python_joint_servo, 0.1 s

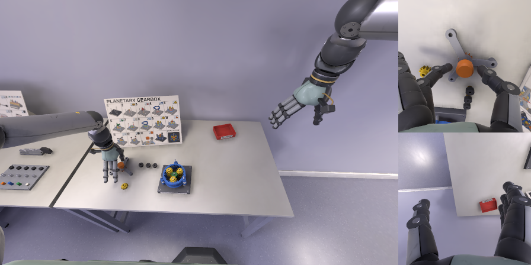R joints 141 42 -137 100 -76 34 47, 528 -325 397, 0 0 -100, 0 100 0, 126, tips 0 -75 145, 23 74 147, 0 74 147, -23 74 147. L joints 90 49 -127 75 -57 10 -62, 543 436 53, -4 0 -100, 100 -1 -4, 45, tips 0 32 145, 23 -100 131, 0 -30 147, -23 -97 134. Torso joints 871. Base. Camera 136 2 748, 68 2 -73, 2 -100 0
right.servo_j([2.469, 0.726, -2.396, 1.745, -1.321, 0.590, 0.822])
right.gripper.move(0.126)
right.move_thumb(0.000, -0.075, 0.145)
right.move_index(0.023, 0.074, 0.147)
right.move_middle(0.000, 0.074, 0.147)
right.move_ring(-0.023, 0.074, 0.147)
left.servo_j([1.579, 0.860, -2.209, 1.308, -0.987, 0.175, -1.087])
left.gripper.move(0.045)
left.move_thumb(0.000, 0.032, 0.145)
left.move_index(0.023, -0.100, 0.131)
left.move_middle(0.000, -0.030, 0.147)
left.move_ring(-0.023, -0.097, 0.134)
torso.move(0.871)
base.move(0.000, 0.000, 0.000)

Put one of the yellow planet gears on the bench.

left.servo_j([1.605, 0.873, -2.205, 1.330, -1.012, 0.174, -1.087])
left.gripper.move(0.044)
left.move_thumb(0.000, 0.031, 0.145)
left.move_index(0.023, -0.102, 0.130)
left.move_ring(-0.023, -0.102, 0.129)
